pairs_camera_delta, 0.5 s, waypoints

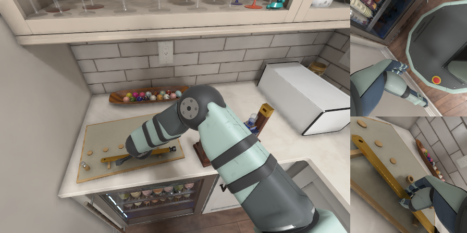R -146 164 696, -1 71 71, -26 -68 68, 13, tips 14 26 104, 17 51 106, 4 51 105, -10 50 102. L -176 875 657, 16 98 15, 21 11 -97, 81, tips 13 10 103, 18 -89 104, 3 -89 105, -11 -90 102. Base. Head -15 45. Camera 1563, 0 -71 -71

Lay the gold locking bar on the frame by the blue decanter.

R: position x=+50 y=-61 z=-19 rotation rx=+0.0 ry=-0.9 rz=-1.0 grip=-13 thumb thumb_x=+2 thumb_y=+25 thumb_z=-11 index index_x=+0 index_y=-15 index_z=-5 middle middle_x=+0 middle_y=-5 middle_z=-2 ring ring_x=+0 ring_y=-4 ring_z=-2 | L: position x=+0 y=+0 z=+0 rotation rx=+0.0 ry=-0.1 rz=+0.1 | base forward=+0 left=+0 turn_left=+0.0
